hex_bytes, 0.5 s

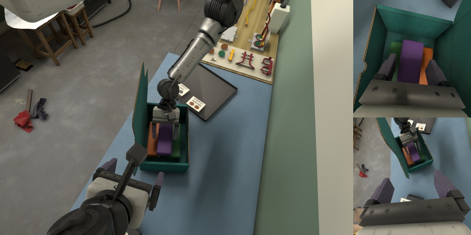R -56 406 104, 19 70 69, 96 0 -27, 94. L 6 644 321, -2 71 -70, -100 0 3, 69. Base. Camera 723, 7 85 53, 100 -8 0

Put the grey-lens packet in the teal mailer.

80080080080080080000080A6F243A9428096B9439800800800
